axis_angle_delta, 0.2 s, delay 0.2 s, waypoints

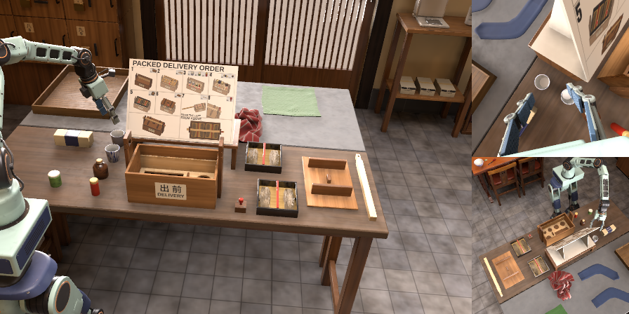R 687 -99 976, 22 -21 -95, -67 -74 1, 80. Base. Camera -884 -679 1931, 82 4 -58, 8 -100 5

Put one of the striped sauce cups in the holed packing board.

position: 4.4 0.3 -5.0; rotation: 0.12 -0.31 -0.94 2.1
base: 0.0 0.0 0.0
